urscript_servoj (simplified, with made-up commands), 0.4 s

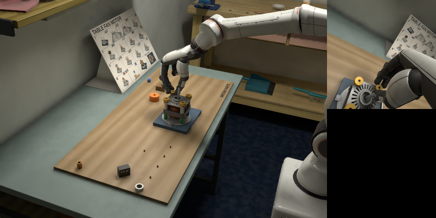R joints 8 0 108 -17 41 0, 631 -73 130, 0 0 -100, 97 -25 0, 12, tips 19 50 176, 33 82 177, 9 84 178, -14 61 79, -31 59 72. Torso joints 335. Base. Camera 213 1103 766, 31 -81 -50, -92 -38 4
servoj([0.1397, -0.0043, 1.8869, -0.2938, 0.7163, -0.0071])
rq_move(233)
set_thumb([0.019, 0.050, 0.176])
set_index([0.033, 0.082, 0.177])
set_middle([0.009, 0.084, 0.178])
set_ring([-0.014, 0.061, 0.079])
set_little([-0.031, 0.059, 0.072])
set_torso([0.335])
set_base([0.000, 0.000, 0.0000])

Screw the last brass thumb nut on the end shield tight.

servoj([0.1522, 0.0041, 1.8760, -0.2657, 0.7257, -0.0581])
rq_move(231)
set_thumb([0.019, 0.048, 0.176])
set_index([0.033, 0.083, 0.177])
set_middle([0.009, 0.085, 0.178])
set_ring([-0.015, 0.060, 0.079])
